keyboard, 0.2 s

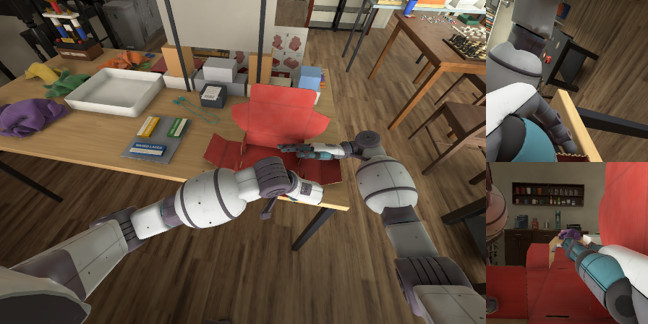R 237 626 434, -57 73 -36, -80 -41 43, 35, tips 73 128 91, 38 177 120, 6 191 125. L 204 600 323, 11 86 49, -98 0 22, 18, tips 21 -37 153, 30 -75 155, 6 -76 154. Base. Camera 631, 0 79 61, 100 0 0

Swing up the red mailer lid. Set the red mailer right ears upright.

R> x4 L> x8 thumb 0 -2 0 index 0 3 0 middle 0 3 0
